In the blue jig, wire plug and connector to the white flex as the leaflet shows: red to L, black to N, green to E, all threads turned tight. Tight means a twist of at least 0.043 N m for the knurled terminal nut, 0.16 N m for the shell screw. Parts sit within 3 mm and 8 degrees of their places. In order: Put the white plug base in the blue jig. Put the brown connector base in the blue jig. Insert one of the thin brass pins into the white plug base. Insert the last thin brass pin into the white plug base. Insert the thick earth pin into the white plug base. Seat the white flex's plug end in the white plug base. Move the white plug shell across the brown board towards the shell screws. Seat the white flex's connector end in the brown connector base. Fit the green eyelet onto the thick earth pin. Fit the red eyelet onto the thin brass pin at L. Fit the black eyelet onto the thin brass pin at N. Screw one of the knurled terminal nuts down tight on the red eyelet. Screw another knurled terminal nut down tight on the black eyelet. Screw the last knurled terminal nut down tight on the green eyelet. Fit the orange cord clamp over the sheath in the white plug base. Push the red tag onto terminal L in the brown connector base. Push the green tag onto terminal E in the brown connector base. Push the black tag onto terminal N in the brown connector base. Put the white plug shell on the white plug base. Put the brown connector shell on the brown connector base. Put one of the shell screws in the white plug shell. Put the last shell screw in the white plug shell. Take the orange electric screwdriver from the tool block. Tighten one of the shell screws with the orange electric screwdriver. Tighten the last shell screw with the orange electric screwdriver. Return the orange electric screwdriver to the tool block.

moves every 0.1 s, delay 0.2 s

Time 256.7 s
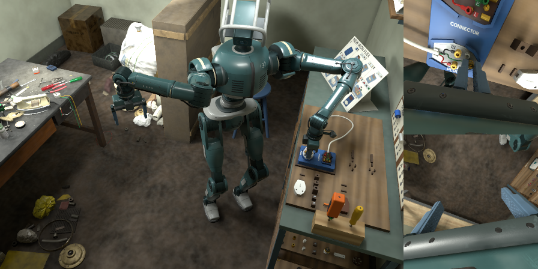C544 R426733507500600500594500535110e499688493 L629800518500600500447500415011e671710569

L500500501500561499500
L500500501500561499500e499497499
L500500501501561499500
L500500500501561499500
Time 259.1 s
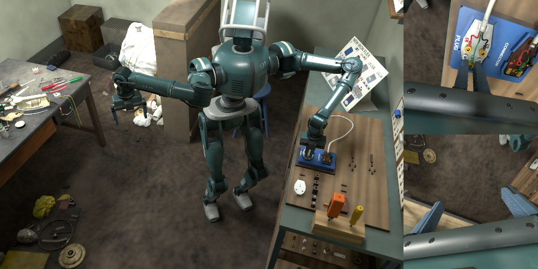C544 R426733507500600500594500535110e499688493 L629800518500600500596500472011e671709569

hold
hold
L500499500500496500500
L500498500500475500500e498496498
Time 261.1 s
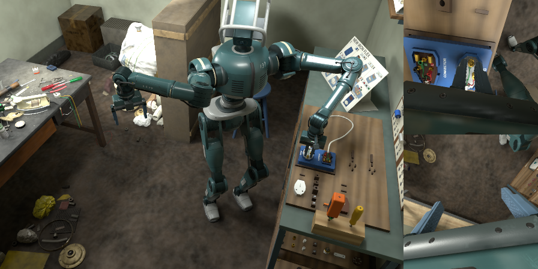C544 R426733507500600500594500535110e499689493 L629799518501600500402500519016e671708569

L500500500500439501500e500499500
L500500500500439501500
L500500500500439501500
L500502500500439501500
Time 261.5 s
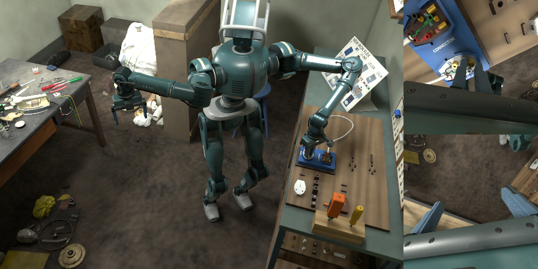C544 R426733507500600500594500535110e499689493 L629799518500600500424500436016e671708569

L500504500500439501500e499501498
L500503500500440500500e499498498
L500501500500443500500
L500500500500463500500
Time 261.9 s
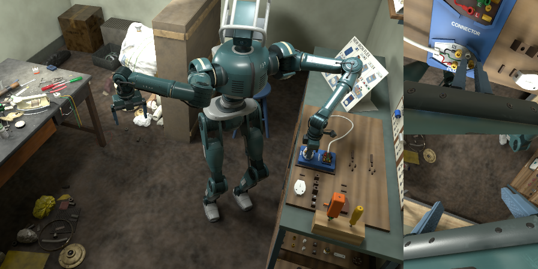C544 R426733507500600500594500535110e499689493 L629800518500600500502500400016e671709569

L500500500500486501492
hold
hold
hold
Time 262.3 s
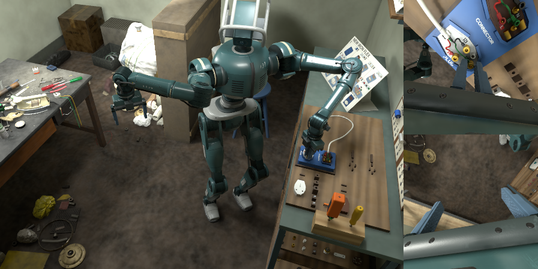C544 R426733507500600500594500535110e499689493 L629800518500600500534500406011e671710569

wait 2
L500500500500525499500
L500500500500550499500e499498499
L500500500500560499500
L500500500500560499500
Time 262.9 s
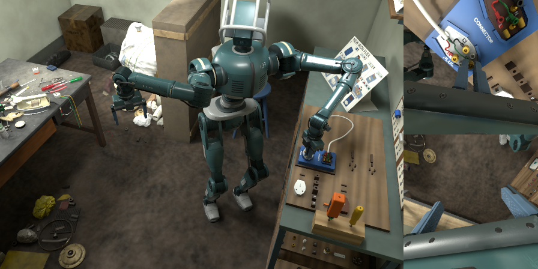C544 R426733507500600500594500535110e499689493 L629800518500600500500500400011e671710569

L500500500500561499500e500498500
L500500501500561499500
L500500501501561499500
L500500501501561499500e500499500
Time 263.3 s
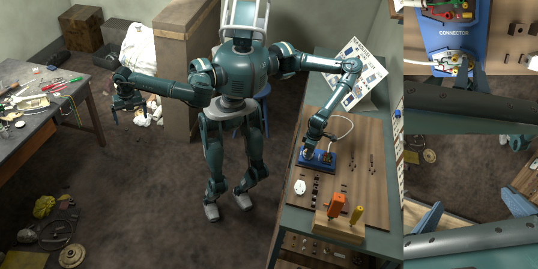C544 R426733507500600500594500535110e499688493 L629800518500600500430500429011e671709569

L500500501501560499500
L500500501500561499500
L500500501500561499500e499498499
L501500501501561499500
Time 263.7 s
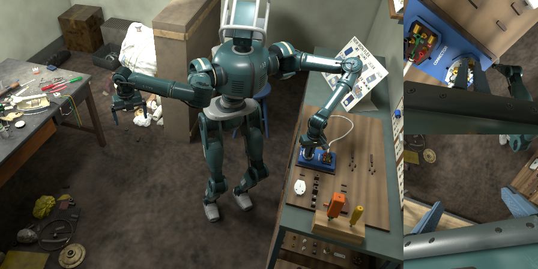C544 R426733507500600500594500535110e499689493 L629800518500600500402500521011e671709569

L501500501501561499500
L500501501501561499500e499499498
L500501501500561499500
L500500500500484500500
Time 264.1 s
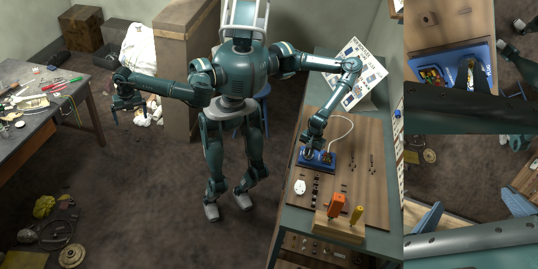C544 R426733507500600500594500535110e499688493 L629800518500600500445500583011e671709568

L500499500500459501500
hold
hold
hold
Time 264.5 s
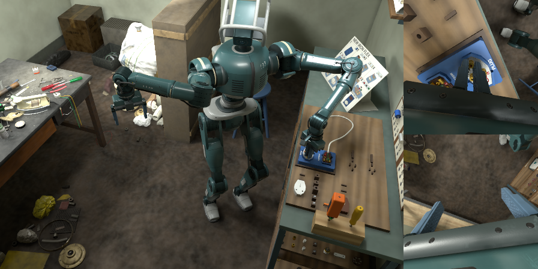C544 R427733507500600500594500535110e499688493 L629800518500600500443500582011e671709569

L499500499500522500500
L499500499500544500500
L499500499500552500500e499499499
L499499500500552500500
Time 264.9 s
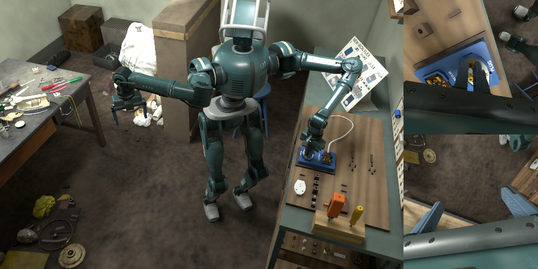C544 R426733507500600500594500535110e499688493 L629800518500600500461500592011e671709569

L500499500500553499500
L500500500499554499500e499498499
L500500499500554500500
L500500499500553499500
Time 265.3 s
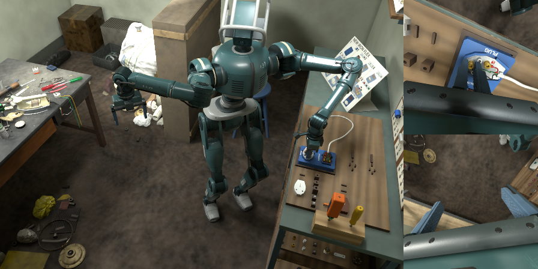C544 R426733507500600500594500535110e499688493 L629800518500600500536500593011e671709569

L500500500500553499500
L500500500500550500500
L500500500500532500500
hold
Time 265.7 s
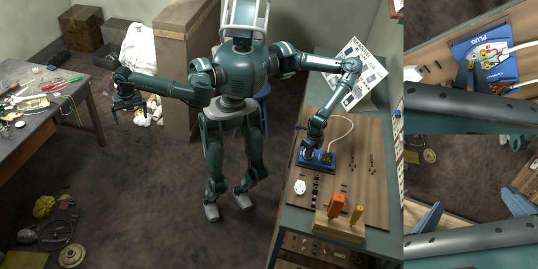C544 R426733507500600500594500535110e499688493 L629800518500600500591500542011e671709569

hold
L499500500500500500500
L499500500500500500510
L499500500500500500505
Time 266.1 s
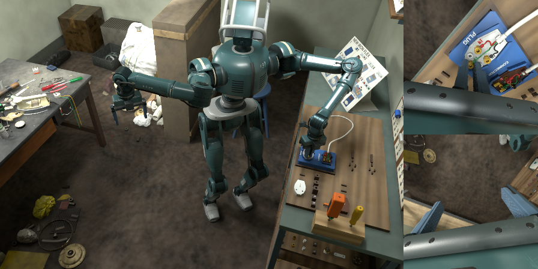C544 R426733507500600500594500535110e499688493 L629800518500600500597500524011e671709569

hold
hold
L501500500
hold
hold
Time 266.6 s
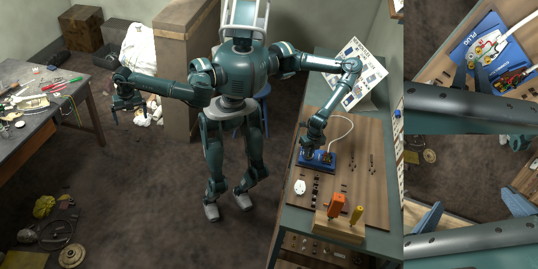C544 R426733507500600500594500535110e499688493 L628800518500600500597500523016e671709569

hold
L500493500e500493502
L500486500
L500480500
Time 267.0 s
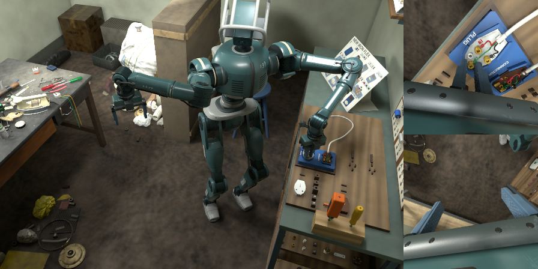C544 R426733507500600500594500535110e499689493 L629799518500600500597500524016e671708569

L500478501
L500482500
L500489500
L500495500
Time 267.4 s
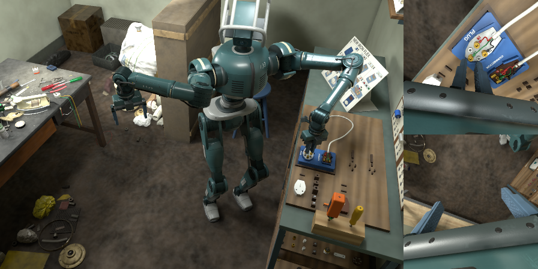C544 R426733507500600500594500535110e499689493 L629790518500600500597500524016e671705571

hold
hold
hold
B501498500
L500500500 B504493500
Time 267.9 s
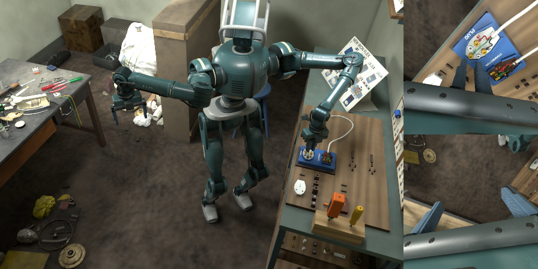C544 R426733507500600500594500535110e499689493 L629790518500600500597500524016e671704572

B507486500
B511478500
B514472500
B516468500
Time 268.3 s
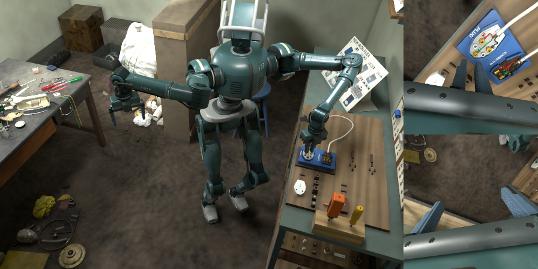C544 R423733503500600500594500535110e495689489 L625790514500600500597500524016e667704567

B517467501
B517467501
B515469500
B513473500
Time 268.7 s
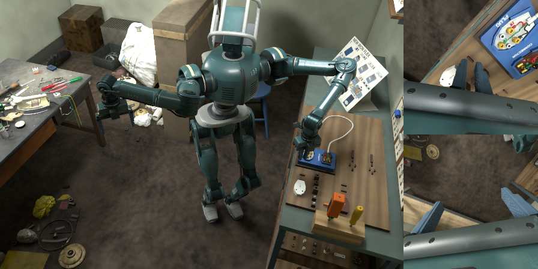C544 R412733491500600500594500535110e485689477 L614790502500600500597500524016e657704556

B510480500
B507487500
B503494500
hold
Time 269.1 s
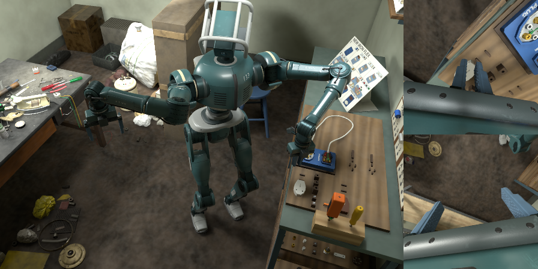C544 R405733483501600500594499535110e478689470 L607790494500600500597500524016e650704548

hold
hold
hold
hold
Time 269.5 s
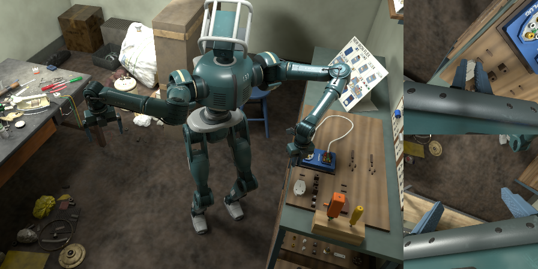C544 R405733483500600500594500535110e477689469 L607790494500600500597500524016e650704548

L503500496499490500518
L506501492498479501500
L510502488497468502500
L513503485497459503500
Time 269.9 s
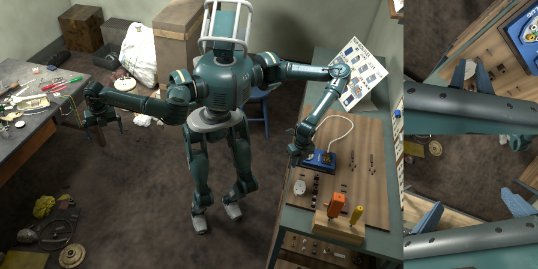C544 R405733483500600500594500535110e477689469 L608790493500600499593501538029e650704548

L514503483497455504500e500501500
L514503483497454505500
L514502482497454505500
L514502483497454505500
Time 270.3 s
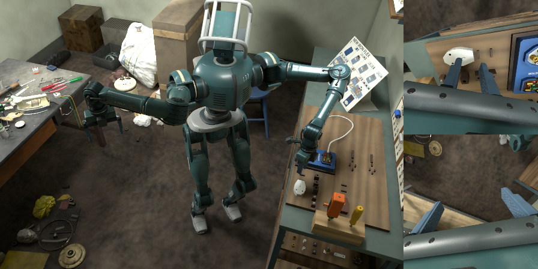C544 R405733483500600500594500535110e477689469 L614791486497600493552507585034e650706549

L513503483497454506500
L513502482497454507500e500502499
L514502483497454508500e499502497
L514503483498454508500e499502497
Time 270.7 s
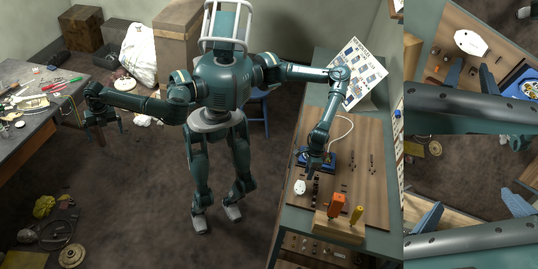C544 R405733483500600500594500535110e477689469 L619792478496599487487512598034e650708548

L514504483498454509500e499503497
L514503482498455510500e499503497
L513502484498458510500
L511501486499463509500
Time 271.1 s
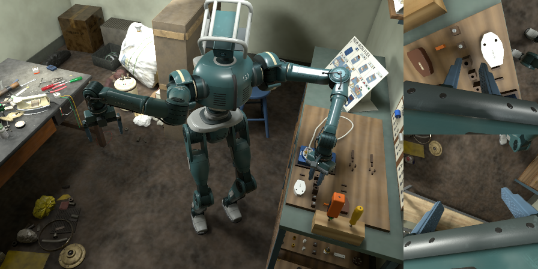C544 R405733483500600500594500535110e477689469 L626794471494598481427509568034e650709547

L508501489499473507500
L505501493499482505500
L502501497500491502500
hold
